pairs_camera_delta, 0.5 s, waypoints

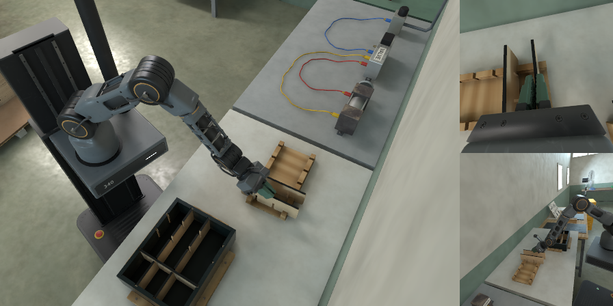R 128 131 1133, 71 66 25, -48 71 -52, 5. Base. Camera 1933, 0 -59 -81

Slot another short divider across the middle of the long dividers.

position x=-2 y=-26 z=-38 rotation rx=+0.1 ry=+0.2 rz=+0.5 grip=-5 | base forward=+0 left=+0 turn_left=+0.0
